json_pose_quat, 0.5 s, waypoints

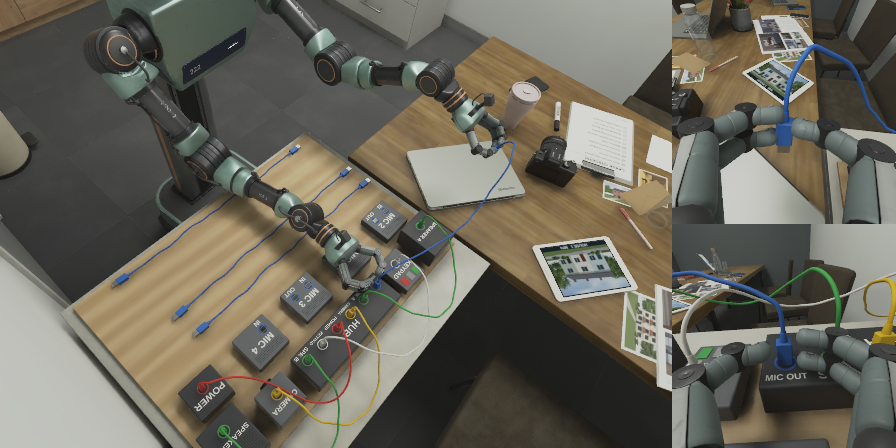R 811 -189 76, 99 -10 -9, -10 -100 -1, 21, tips 0 -19 130, 12 18 130, -12 19 131. L 869 215 236, 90 0 -44, 0 -100 0, 7, tips 0 14 129, 12 -8 130, -12 -12 130. Base. Camera 935 -638 1006, -27 47 -84, 80 60 8
{"right": {"position": [0.811, -0.189, 0.076], "rotation": [0.030, 0.737, -0.039, 0.674], "gripper": 0.021, "thumb": [0.000, -0.019, 0.130], "index": [0.012, 0.018, 0.130], "middle": [-0.012, 0.019, 0.131]}, "left": {"position": [0.869, 0.215, 0.236], "rotation": [0.001, -0.848, -0.001, -0.531], "gripper": 0.007, "thumb": [0.000, 0.014, 0.129], "index": [0.012, -0.008, 0.130], "middle": [-0.012, -0.012, 0.130]}, "base": [0.000, 0.000, 0.000]}

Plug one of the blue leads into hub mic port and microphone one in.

{"right": {"position": [0.752, -0.222, 0.165], "rotation": [0.189, 0.816, 0.074, 0.541], "gripper": 0.020, "middle": [-0.012, 0.018, 0.131]}, "left": {"gripper": 0.000, "thumb": [0.000, 0.002, 0.122], "index": [0.012, 0.002, 0.124], "middle": [-0.012, -0.002, 0.125]}}
